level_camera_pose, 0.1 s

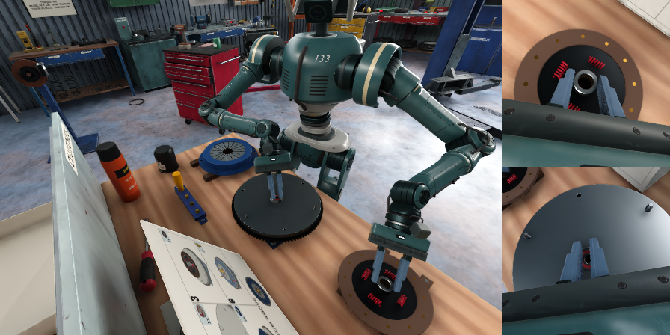R 53 500 513, 9 71 -70, -99 1 -12, 12. L 282 542 261, -34 70 -63, -87 1 49, 34. Base. Camera 593, -3 60 80, 100 5 0
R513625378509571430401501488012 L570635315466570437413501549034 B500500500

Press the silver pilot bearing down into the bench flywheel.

R513625379509571430401501488043 L570636315466570437413501549000
